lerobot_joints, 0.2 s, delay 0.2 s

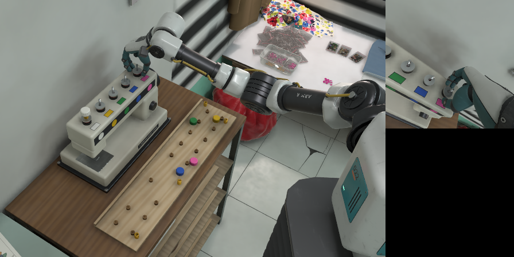R joints 38 41 66 24 -73 14, 548 -600 237, 0 0 -100, 86 -51 0, 32, tips 15 23 124, 24 70 125, 6 70 125, -10 41 62, -22 39 56. Torso joints 390. Base. Camera 439 495 1207, -5 -66 -75, -100 0 7
{"j1.pos": 38.5, "j2.pos": 41.2, "j3.pos": 66.4, "j4.pos": 24.4, "j5.pos": -72.6, "j6.pos": 14.3, "grip.pos": 33, "thumb_x.pos": 14.6, "thumb_y.pos": 23.1, "thumb_z.pos": 124.4, "index_x.pos": 24.3, "index_y.pos": 70.1, "index_z.pos": 125.1, "middle_x.pos": 6.0, "middle_y.pos": 70.1, "middle_z.pos": 125.0, "ring_x.pos": -10.1, "ring_y.pos": 40.6, "ring_z.pos": 62.0, "little_x.pos": -21.6, "little_y.pos": 39.4, "little_z.pos": 56.1, "t1.pos": 389.6, "forward.pos": 0.0, "left.pos": 0.0, "turn_left.pos": 0.0}

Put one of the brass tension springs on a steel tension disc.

{"j1.pos": 34.6, "j2.pos": 45.5, "j3.pos": 79.0, "j4.pos": 29.1, "j5.pos": -80.4, "j6.pos": 18.1, "grip.pos": 25, "thumb_x.pos": 14.6, "thumb_y.pos": 29.0, "thumb_z.pos": 124.4, "index_x.pos": 23.6, "index_y.pos": 66.0, "index_z.pos": 125.1, "middle_x.pos": 6.0, "middle_y.pos": 66.1, "middle_z.pos": 125.0, "ring_x.pos": -10.1, "ring_y.pos": 40.7, "ring_z.pos": 65.7, "little_x.pos": -20.9, "little_y.pos": 39.4, "little_z.pos": 60.0, "t1.pos": 389.6, "forward.pos": -0.1, "left.pos": -0.2, "turn_left.pos": 0.0}
